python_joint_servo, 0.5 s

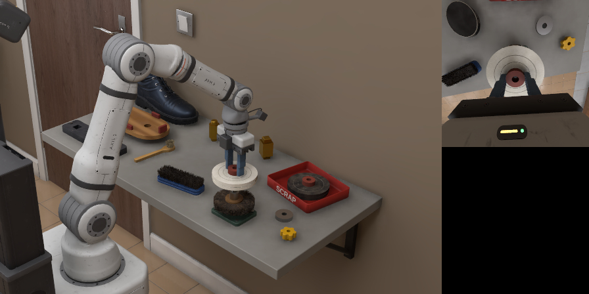R joints 7 15 111 0 54 0, 519 -59 156, 0 0 -100, -12 -99 0, 39. Torso joints 418. Base. Camera -727 -1241 1169, 62 62 -48, 71 -71 1
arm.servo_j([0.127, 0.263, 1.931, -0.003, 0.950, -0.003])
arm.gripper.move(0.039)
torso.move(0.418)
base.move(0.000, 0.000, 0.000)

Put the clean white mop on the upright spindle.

arm.servo_j([0.127, 0.302, 1.972, -0.004, 0.870, -0.003])
arm.gripper.move(0.029)
